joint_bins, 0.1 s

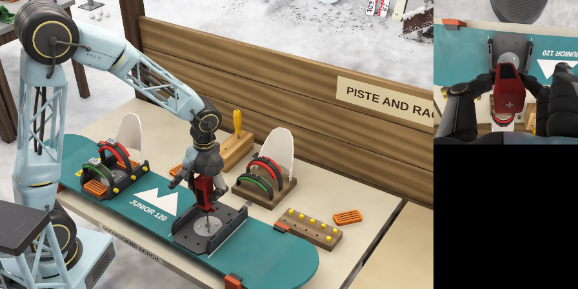R joints 32 11 -10 128 6 43 -119, 417 -292 221, -1 5 -100, 28 96 5, 34, tips 0 -29 175, 30 106 172, 0 29 178, -30 95 176. Torso joints 544. Base. Camera -652 -810 1239, 75 33 -58, 36 -93 -6

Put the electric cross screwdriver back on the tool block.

128 128 128 127 128 129 128 33 128 128 128 128 128 128 128 128 128 128 128 128 128 128 128 128
